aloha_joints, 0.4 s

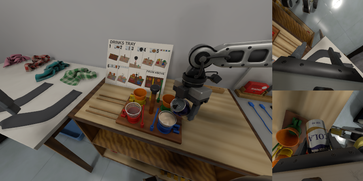R joints 124 64 -125 126 -71 83 135, 311 -252 131, -19 4 -98, -97 -17 18, 64. L joints 118 71 -95 119 -71 105 -131, 345 300 243, 0 0 -100, 0 100 0, 75. Torso joints 345. Base. Head -13 41. Camera 122 -19 445, 73 -16 -66, -22 -98 0
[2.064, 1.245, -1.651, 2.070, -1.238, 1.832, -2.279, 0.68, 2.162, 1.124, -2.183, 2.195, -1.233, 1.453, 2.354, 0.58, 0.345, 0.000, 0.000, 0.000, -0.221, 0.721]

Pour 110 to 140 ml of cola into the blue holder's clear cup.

[2.064, 1.246, -1.651, 2.070, -1.238, 1.832, -2.279, 0.68, 2.168, 1.124, -2.178, 2.194, -1.226, 1.461, 2.351, 0.52, 0.345, 0.000, 0.000, 0.000, -0.221, 0.720]
